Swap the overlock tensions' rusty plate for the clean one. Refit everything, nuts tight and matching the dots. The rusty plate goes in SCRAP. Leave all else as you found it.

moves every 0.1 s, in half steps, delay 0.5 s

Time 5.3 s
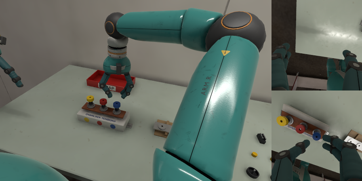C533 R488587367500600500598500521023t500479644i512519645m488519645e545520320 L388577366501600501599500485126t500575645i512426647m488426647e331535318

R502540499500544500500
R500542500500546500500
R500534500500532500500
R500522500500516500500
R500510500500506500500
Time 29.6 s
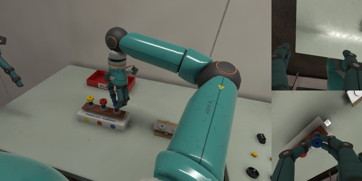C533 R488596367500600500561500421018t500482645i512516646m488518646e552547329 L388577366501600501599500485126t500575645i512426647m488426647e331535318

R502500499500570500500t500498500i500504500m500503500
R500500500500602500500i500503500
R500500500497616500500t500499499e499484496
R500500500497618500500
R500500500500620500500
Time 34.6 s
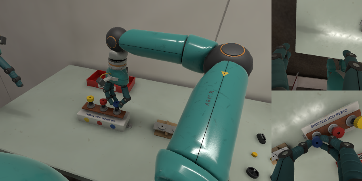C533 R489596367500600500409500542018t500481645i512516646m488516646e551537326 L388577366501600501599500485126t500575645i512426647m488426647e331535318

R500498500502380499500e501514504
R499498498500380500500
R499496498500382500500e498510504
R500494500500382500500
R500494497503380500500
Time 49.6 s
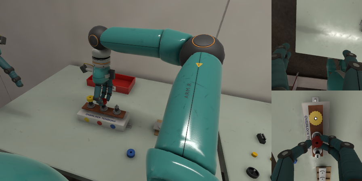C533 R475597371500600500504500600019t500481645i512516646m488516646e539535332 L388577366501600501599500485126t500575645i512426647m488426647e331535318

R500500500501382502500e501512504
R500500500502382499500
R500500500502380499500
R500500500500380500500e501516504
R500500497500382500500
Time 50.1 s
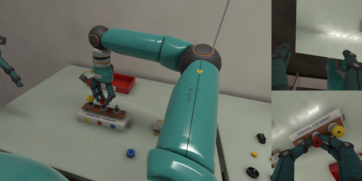C533 R475596371500600500418500557019t500481645i512517646m488517646e539539333 L388577366501600501599500485126t500575645i512426647m488426647e331535318

R500500497501382502500
R502500499501380502500t500508497i500494498m500493498e504512502
R502500499502380499500t500509496m500492497
R500500497502380499500t500510496i500493497m500491497
R502500499500382500500t500511496i500492497e500510503
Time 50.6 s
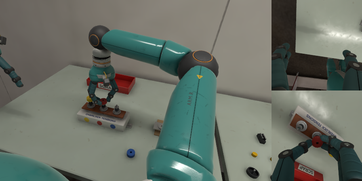C533 R475596371500600500419500442019t500481645i512517646m488517646e540544335 L388577366501600501599500485126t500575645i512426647m488426647e331535318

R502500499500382500500i500493498
R502500499503388500500
R502500499502430499500
R503500500500476500500
hold
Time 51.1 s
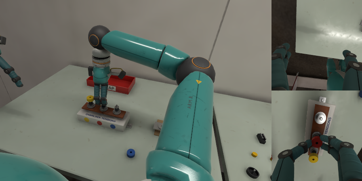C533 R475596371500600500517500401018t500481645i512515645m488516646e540548336 L388577366501600501599499485126t500575645i512426647m488426647e331535318

hold
Rt500509497i500495498m500494498
R502500499500508500500t500503499i500498499m500498499
R502500499500520500500t500499500i500501500m500501500
R503500500500536500500t500498500i500502500m500502500e499490498
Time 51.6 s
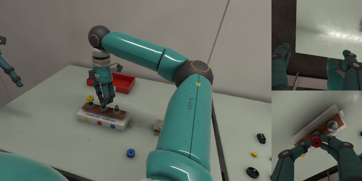C533 R475596371500600500565500424018t500480645i512515646m488516646e540550336 L388577366501600501599500485126t500575645i512426647m488426647e331535318

R503500500499570498500t500498500i500503500m500502500
R500500500499604498500m500502500e499482496
R500498500500616500500
R500500500500618500500
R499500498498618501500t500501500
R500500500497618500500e499482496
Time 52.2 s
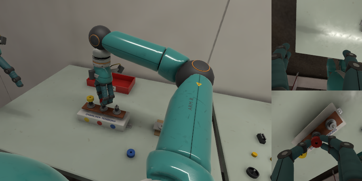C533 R475596371500600500554500416021t500478645i512516645m488517646e540549336 L388577366501600501599500485126t500575645i512426647m488426647e331535318

R500500500499620498500i500502501m500501500
R498500501500620500500
R500502500500618500500m500501500e497486497
R500500500500618500500
R500498500498620501500i500501500m500501500e498480494
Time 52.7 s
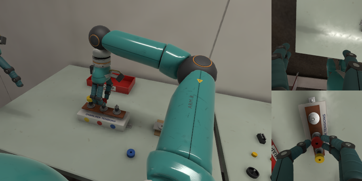C533 R475596371500600500444500417024t500477645i512518645m488519646e540545335 L388577366501600501599500485126t500575645i512426647m488426647e331535318

R500500500498620501500
R500500500497620500500i500501500
R500500500499618498500t500499500i500501500e493480495
R500500500500618500500
R500498500500618500500
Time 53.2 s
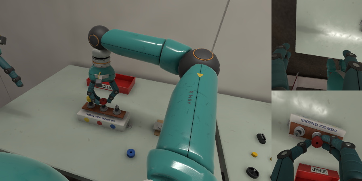C533 R475597371500600500401500514025t500478645i512520646m488520646e540540333 L388577366501600501599500485126t500575645i512426647m488426647e331535318

R500500500498620501500e496480493
R500500500498620501500
R500500500499618498500
R500500500499618498500e491476492
R500500500500618500500
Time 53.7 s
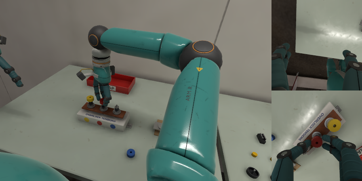C533 R475596371500600500470500595027t500477645i512521646m488521646e539536332 L388577366501600501599500485126t500575645i512426647m488426647e331535318

R500500500500618500500
R500500500500620500500e491474489
R500500500500612500500
R500498500500568500500
R500500500500524500500
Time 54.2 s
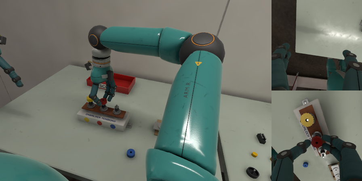C533 R475596371500600500573500569027t500477645i512521646m488521646e537530330 L388577366501600501599500485126t500575645i512426647m488426647e331535318

hold
hold
R500500500500496500500t500504500i500496500m500497500
R500500500500494500500t500505500m500496500
R500500500500482500500t500505500i500495500
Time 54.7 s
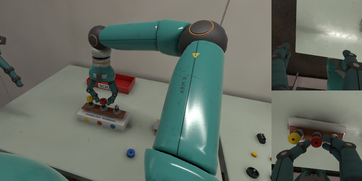C533 R475596371500600500599500489027t500477645i512521646m488521646e535525328 L388577366501600501599500485126t500575645i512426647m488426647e331535318

R501500502500464500500t500501499i500499500m500501500
R503500500500430500500t500505498i500498499m500498499e508512503
R502500499500398500500t500510496i500495498m500495498
R502500499500384500500t500514495i500492497m500492497e508522509
R503500500500382500500
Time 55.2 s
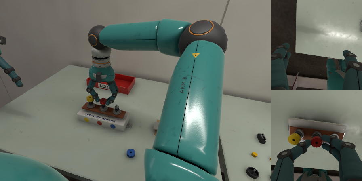C533 R475596371500600500600500491023t500479646i512519646m488519646e535526328 L388577366501600501599500485126t500575645i512426647m488426647e331535318

R503500500502382499500m500492498e508520506
R503500500502380499500
R503500500500380500500i500493498e505518506
R503500500500382500500
R503500500501380502500
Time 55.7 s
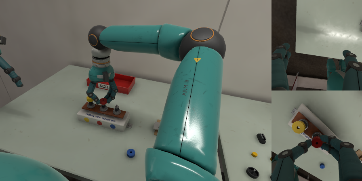C533 R475596371500600500574500568019t500481645i512516646m488517645e537531331 L388577366501600501599499485126t500575645i512426647m488426647e331535318

R503500500501380502500e507518505
R501500502500382500500
R501500502502382499500
R501500502503380500500e501512504
R501500502501380502500
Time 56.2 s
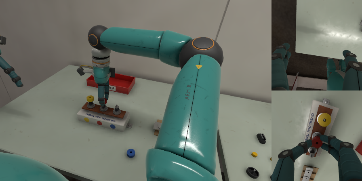C533 R475596371500600500471500596018t500481645i512516646m488517646e539537332 L388577366501600501599499485126t500575645i512426647m488426647e331535318

R500500500500382500500
R500500500502382499500e500516506
R500500500502380499500m500491497
R500500500500380500500e500510503
R500500500500380500500
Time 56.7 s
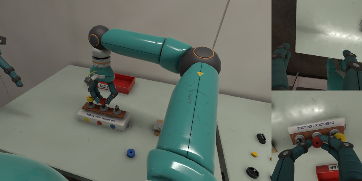C533 R475596371500600500404500527018t500481645i512516646m488517646e540540333 L388577366501600501599500485126t500575645i512426647m488426647e331535318

R499500498501380502500
R499500498501382502500e498512504
R500500497502382499500
R500500497502380499500
R500500497500388500500e500510503
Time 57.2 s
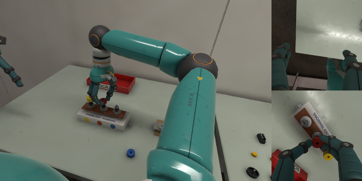C533 R475596371500600500443500418018t500481645i512516646m488518646e540545335 L388577366501600501599500485126t500575645i512426647m488426647e331535318

R500500497500430500500
hold
R502500499500496500500
hold
hold
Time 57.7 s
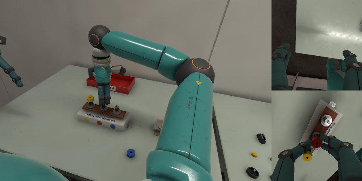C533 R475596371500600500548500412018t500481645i512515646m488517646e540549336 L388577366501600501599499485126t500575645i512426647m488426647e331535318

R502500499500504500500t500509497i500495498m500494498
R500500497500508500500t500503499i500498499m500498499
R502500499500518500500t500499500i500501500m500501500
R502500499500536500500t500498500i500503500m500502500
R502500499500572500500m500502500
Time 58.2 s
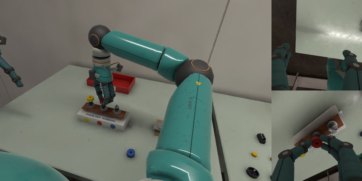C533 R475596371500600500565500424018t500481645i512515646m488517646e540549336 L388577366501600501599500485126t500575645i512426647m488426647e331535318

R500500500500602500500e502486496
R500500500500616500500
R500500500497620500500
R500500500497618500500e499484496
R498500501500618500500i500502500m500501500
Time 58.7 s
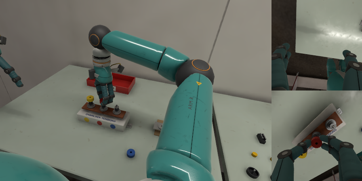C533 R475596371500600500554500416022t500478645i512516646m488518646e540549336 L388577366501600501599500485126t500575645i512426647m488426647e331535318

R499498498500618500500
R500500500500620500500e500482494
R500500500497620500500i500502501
R500500500497618500500m500501501
R500500500500618500500e500484494
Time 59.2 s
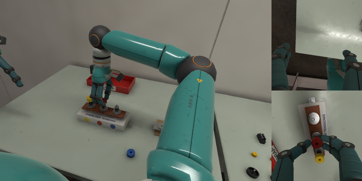C533 R475596371500600500444500417024t500478645i512518646m488519646e540545335 L388577366501600501599500485126t500575645i512426647m488426647e331535318

R500500500500620500500
R500498500498620501500e498480494
R500500500498618501500
R500500500499618498500e496478493
R500502500499618498500
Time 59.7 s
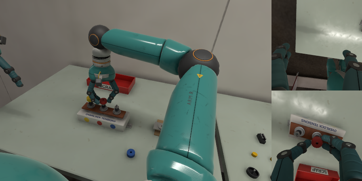C533 R475596371500600500401500514026t500478645i512521646m488521646e540541334 L388577366501600501599500485126t500575645i512426647m488426647e331535318

R498498501500618500500
R500500500500620500500e496480493
R500500500500620500500
R500500500498618501500e494474490
R500500500498618501500
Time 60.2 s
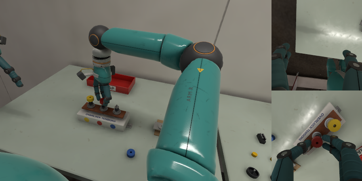C533 R475596371500600500470500595026t500478645i512521647m488521647e539535332 L388577366501600501599500485126t500575645i512426647m488426647e331535318

R500498500500618500500
R500500500499618498500
R500500500497610500500e491480492
R498500501500570500500
R500500500
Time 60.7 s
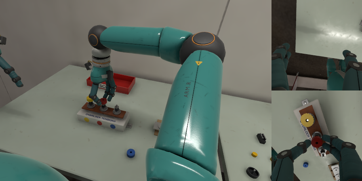C533 R475596371500600500565500576026t500478645i512521647m488521647e538531330 L388577366501600501599500485126t500575645i512426647m488426647e331535318

hold
hold
R500500500500498500500t500505500i500495500m500494500
R500500500500494500500
R501500502500482500500t500501500i500499500m500499500
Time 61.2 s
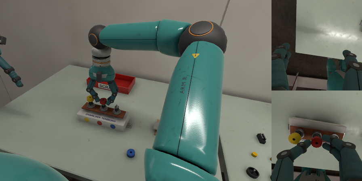C533 R475596371500600500600500490026t500477645i512521647m488521647e535526329 L388577366501600501599500485126t500575645i512426647m488426647e331535318

R503500500500464500500t500503498i500499499m500498498
R502500499500430500500t500509496i500495497m500495497e505510503
R502500499500398500500t500513495i500492497m500492497
R502500499500384500500
R503500500501382502500e509520508
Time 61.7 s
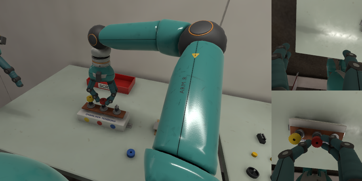C533 R475596371500600500600500495021t500479646i512518647m488518647e535526329 L388577366501600501599500485126t500575645i512426647m488426647e331535318

R501500502501380502500t500512496i500492497m500494498
R501500502502382499500
R501500502502382499500e505520506
R501500502501382502500t500510497i500493498m500495499
R501500502501382502500t500511496i500492498m500494498e504514505
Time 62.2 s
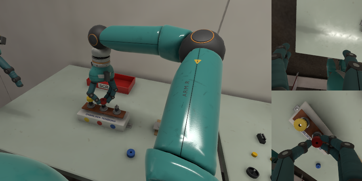C533 R475596371500600500574500568018t500481645i512517646m488516645e537530330 L388577366501600501599499485126t500575645i512426647m488426647e331535318

R500500500500380500500
R500500500502380499500t500512496i500491497m500493498
R500500500501382502500e502518506
R500500500500380500500t500508498i500493498m500496499
R500500500502380499500m500495499
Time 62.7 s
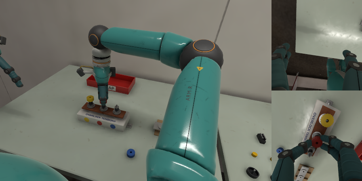C533 R475596371500600500461500592018t500481645i512517646m488516646e539536332 L388577366501600501599500485126t500575645i512426647m488426647e331535318

R500500500501382502500e500514506
R500500500500382500500
R500500500500380500500e500510503
R499500498500380500500
R499500498501382502500t500509497m500494498
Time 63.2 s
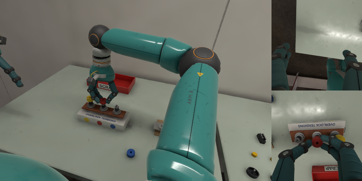C533 R475596371500600500401500516018t500481645i512517646m488516646e540541334 L388577366501600501599500485126t500575645i512426647m488426647e331535318

R502500499501382502500e503514503
R502500499503380500500t500508497m500495498
R500500497502380499500t500509497m500494498
R502500499500382500500t500511496i500492497m500493497e500512503
R502500499500390500500t500513495i500492497m500493497
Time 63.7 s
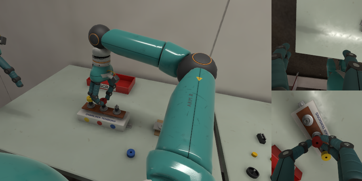C533 R475596371500600500443500418018t500481645i512517646m488516646e540545335 L388577366501600501599500485126t500575645i512426647m488426647e331535318

R502500499500430500500
hold
hold
hold
Rt500506498i500496499m500497499
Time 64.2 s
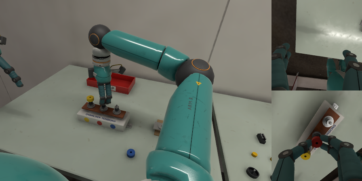C533 R475596371500600500548500412018t500480645i512516646m488515646e540549336 L388577366501600501599500485126t500575645i512426647m488426647e331535318

R502500499500506500500t500501500i500499500m500500501
R502500499500520500500t500498500i500502500m500502500
R502500499500538500500t500498500i500503500m500503500e505490496
R502502499500570500500
R501502502499602498500
R500502500499616498500e497486497
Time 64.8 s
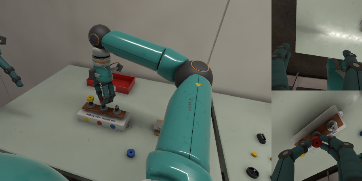C533 R475596371500600500564500423019t500480646i512516646m488516646e540550336 L388577366501600501599500485126t500575645i512426647m488426647e331535318

R498498501500618500500
R500498500500618500500i500501500m500501500
R500498500498620501500e497482497
R500500500498620501500
R500500500500620500500m500501500
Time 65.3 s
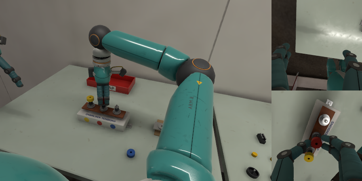C533 R475596371500600500496500400024t500477646i512519646m488519646e540547336 L388577366500600501599500485126t500575645i512426647m488426647e331535318

R500502500499618498500i500501500e496482495
R500500500497618500500m500502500
R500500500498618501500
R500500500500618500500e498480494
R500500500499618498500
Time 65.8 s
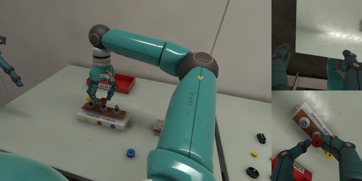C533 R475596371500600500408500460025t500478646i512520646m488520646e540544334 L388577366501600501599500485126t500575645i512426647m488426647e331535318

R500498500500618500500
R500500500498620501500e498482494
R500500500498620501500
R500500500500618500500i500501501
R500500500499618498500e493478492
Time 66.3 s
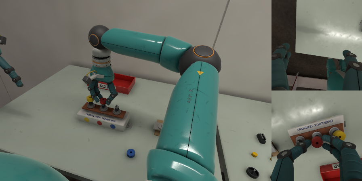C533 R475596371500600500424500565026t500478646i512521646m488521646e539538333 L388577366501600501599500485126t500575645i512426647m488426647e331535318

R500500500499618498500i500501500
R498500501500618500500
R500500500500618500500e495478491
R500498500498618501500
R500500500498620501500e494476490
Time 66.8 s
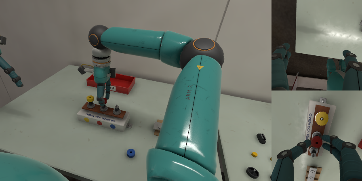C533 R475596371500600500525500597027t500478646i512522647m488521646e538533331 L388577366501600501599500485126t500575645i512426647m488426647e331535318

R500500500500612500500
R500500500500568500500
R500500500500524500500
hold
hold
